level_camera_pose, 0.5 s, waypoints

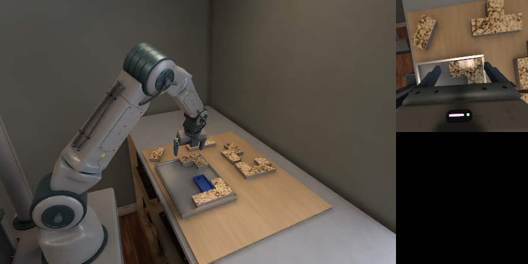R -41 544 898, -15 92 36, 92 0 39, 106. Base. Camera 628, 0 45 89, 100 0 0
R490636475485592536592500539106 B500500500

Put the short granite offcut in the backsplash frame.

R452639488506591541599499490066
